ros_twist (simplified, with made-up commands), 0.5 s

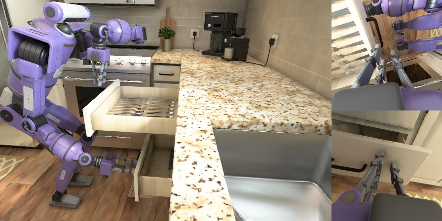R 543 -255 477, 98 4 -18, 3 -100 -5, 25. L 334 -81 897, -13 0 -99, -99 1 13, 22. Camera 768 -1101 1198, -7 91 -41, 100 8 2

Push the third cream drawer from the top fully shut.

right_twist: {linear: {x: 0.204, y: 0.000, z: 0.000}, angular: {x: 0.00, y: 0.00, z: 0.00}}
right_gripper: {position: 0.025}
left_twist: {linear: {x: 0.142, y: 0.158, z: 0.051}, angular: {x: 0.00, y: -0.15, z: 0.00}}
left_gripper: {position: 0.088}
